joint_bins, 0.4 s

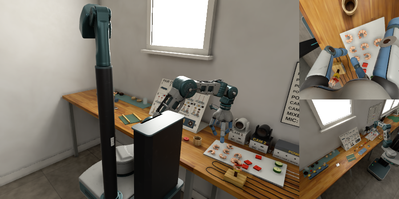R joints 112 5 28 78 1 78 34, -199 -526 1007, 3 7 -100, -88 -47 -6, 20, tips 0 -20 158, 124 0 138, 0 19 157, -124 0 139. Torso joints 588. Base. Camera -551 501 1558, 63 -71 -33, -74 -67 2

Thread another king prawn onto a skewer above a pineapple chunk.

126 140 150 137 123 99 149 32 128 128 128 128 128 128 128 128 128 128 128 128 128 128 128 128
